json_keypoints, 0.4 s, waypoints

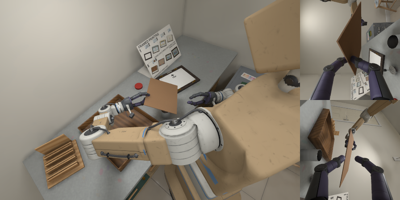R 314 27 205, 19 97 13, -7 -12 99, 24, tips 0 -21 146, 0 20 146. L 406 250 253, 7 -100 1, 0 -1 -100, 0, tips 0 8 144, 0 -5 146. Base. Camera -98 384 872, 60 -17 -78, -36 -93 -7
{"right": {"points": [292.2, -90.3, 189.4, 316.0, 29.2, 182.7, 312.8, 24.1, 226.5], "thumb": [0.0, -20.8, 146.4], "index": [0.0, 20.0, 146.4]}, "left": {"points": [397.8, 369.7, 251.3, 406.3, 249.9, 242.7, 406.3, 250.1, 262.7], "thumb": [0.0, 7.7, 144.2], "index": [0.0, -5.1, 145.7]}, "base": [0.0, 0.0, 0.000]}

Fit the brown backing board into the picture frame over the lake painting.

{"right": {"points": [292.6, -90.9, 190.2, 316.4, 28.6, 183.4, 313.3, 23.7, 226.5], "index": [0.0, 20.3, 146.4]}, "left": {"points": [401.0, 359.7, 239.6, 402.3, 239.8, 229.5, 402.2, 239.7, 249.4], "thumb": [0.0, -18.5, 127.4], "index": [0.0, 34.0, 115.2]}, "base": [0.2, 0.8, 0.000]}
